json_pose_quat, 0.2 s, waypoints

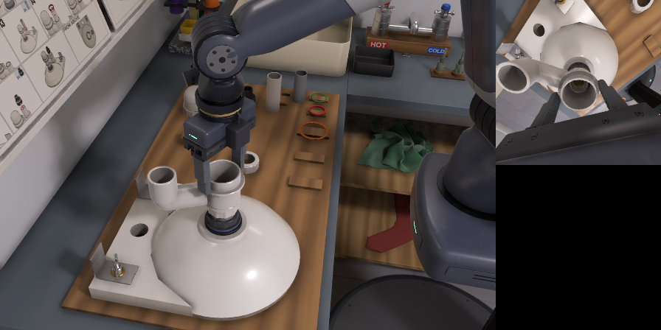R 517 176 973, 0 0 -100, -47 -88 0, 70. Base. Camera 364 744 1494, 14 -75 -65, -98 -21 2
{"arm": {"position": [0.517, 0.176, 0.973], "rotation": [0.001, 0.971, -0.241, 0.001], "gripper": 0.070}, "base": [0.000, 0.000, 0.000]}

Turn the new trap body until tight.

{"arm": {"position": [0.517, 0.176, 0.974], "rotation": [0.001, 1.000, -0.021, 0.001]}}
